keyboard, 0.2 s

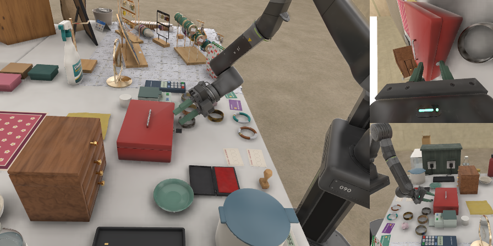R 24 509 735, -78 48 -40, 46 87 17, 42. Camera 1347, 5 59 81, 100 -8 0

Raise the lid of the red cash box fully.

> a4 f3 w2 k5 e4 j3
